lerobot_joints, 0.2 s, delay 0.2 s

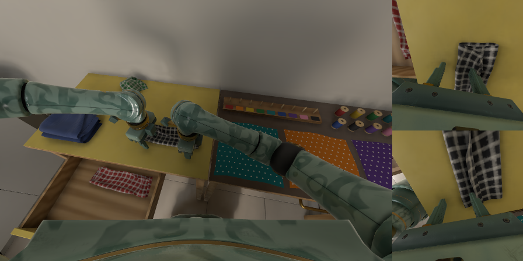R joints 51 5 -67 96 91 -134 45, 398 23 786, 0 0 -100, 98 -21 0, 56. L joints 93 40 -114 108 96 -76 164, 440 187 784, 1 0 -100, 94 -34 1, 56. Torso joints 284. Base. Head 0 58. Camera 157 0 1305, 53 0 -85, 0 -100 0
{"right_j1.pos": 51.3, "right_j2.pos": 5.1, "right_j3.pos": -67.0, "right_j4.pos": 95.8, "right_j5.pos": 90.9, "right_j6.pos": -133.8, "right_j7.pos": 45.1, "right_grip.pos": 51, "left_j1.pos": 93.2, "left_j2.pos": 40.5, "left_j3.pos": -114.4, "left_j4.pos": 108.1, "left_j5.pos": 96.2, "left_j6.pos": -75.9, "left_j7.pos": 163.8, "left_grip.pos": 51, "t1.pos": 284.3, "forward.pos": 0.0, "left.pos": 0.0, "turn_left.pos": 0.0, "pan.pos": -0.1, "tilt.pos": 57.9}

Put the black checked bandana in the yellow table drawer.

{"right_j1.pos": 52.5, "right_j2.pos": 5.1, "right_j3.pos": -66.5, "right_j4.pos": 95.1, "right_j5.pos": 92.1, "right_j6.pos": -134.2, "right_j7.pos": 44.7, "right_grip.pos": 51, "left_j1.pos": 93.3, "left_j2.pos": 39.6, "left_j3.pos": -113.9, "left_j4.pos": 106.1, "left_j5.pos": 97.4, "left_j6.pos": -76.0, "left_j7.pos": 162.4, "left_grip.pos": 51, "t1.pos": 284.3, "forward.pos": 0.0, "left.pos": 0.1, "turn_left.pos": 0.0, "pan.pos": -0.1, "tilt.pos": 57.9}
